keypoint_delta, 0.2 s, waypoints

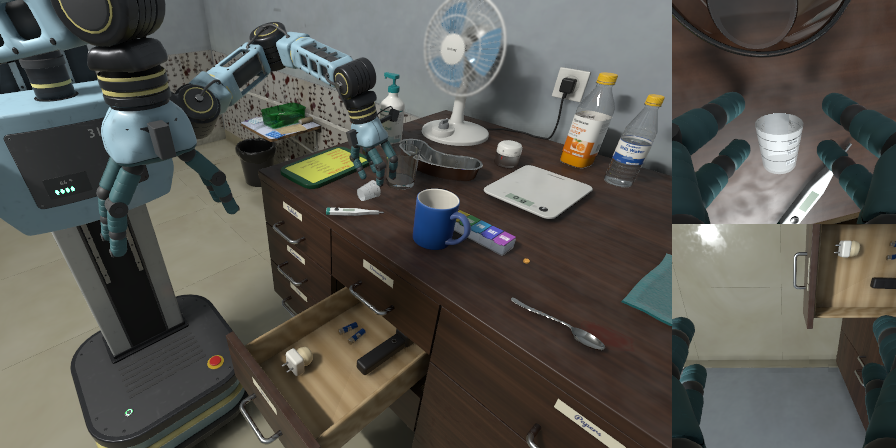R -193 244 381, 0 100 0, 77 0 63, 112, tips 19 -66 131, 19 66 131, -19 66 131, -19 -66 131. L 95 406 812, 26 97 -4, 52 -17 -84, 49, tips 19 32 131, 19 -33 131, -19 -32 131, -19 32 131. Camera 1222, 0 56 83, 100 0 0

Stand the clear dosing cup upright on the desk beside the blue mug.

R500500500500500500500500500 L501527500497500506504498494t500497500i500503500m500503500r500497500
